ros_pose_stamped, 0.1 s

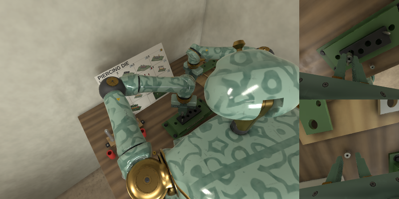R 580 -182 44, 0 0 -100, -97 -26 0, 30. L 368 -12 85, 0 1 -100, -49 -87 -1, 14. Base. Camera -12 215 779, 60 -12 -79, -33 -94 -12
right_pose: {position: {x: 0.5795, y: -0.1824, z: 0.0444}, orientation: {x: 0.794, y: -0.608, z: 0.001, w: 0.001}}
right_gripper: {position: 0.0299}
left_pose: {position: {x: 0.3678, y: -0.0120, z: 0.0847}, orientation: {x: -0.968, y: 0.252, z: 0.001, w: 0.006}}
left_gripper: {position: 0.0145}
base: {forward: 0.0000, left: 0.0000, turn_left: 0.000}

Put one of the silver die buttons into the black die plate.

right_pose: {position: {x: 0.5796, y: -0.1817, z: 0.0446}, orientation: {x: 0.794, y: -0.608, z: 0.002, w: 0.001}}
left_pose: {position: {x: 0.3654, y: -0.0153, z: 0.0757}, orientation: {x: -0.967, y: 0.256, z: 0.001, w: 0.001}}
left_gripper: {position: 0.0000}
